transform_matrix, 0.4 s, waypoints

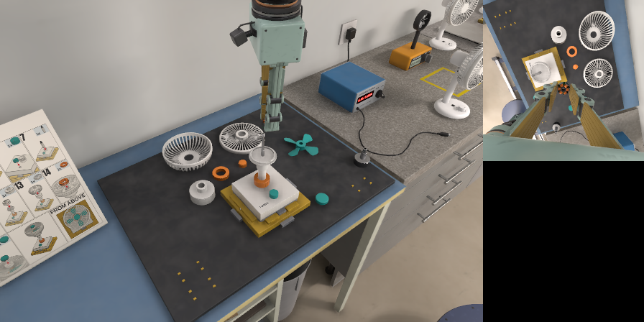R 433 -735 212, 0 -1 -100, -43 -90 1, 33. Camera 850 -235 689, -40 -60 -69, -82 57 -2
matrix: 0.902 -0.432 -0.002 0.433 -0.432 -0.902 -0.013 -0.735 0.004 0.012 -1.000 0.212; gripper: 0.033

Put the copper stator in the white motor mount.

matrix: 0.876 -0.482 0.000 0.477 -0.482 -0.876 -0.002 -0.698 0.001 0.002 -1.000 0.262; gripper: 0.030
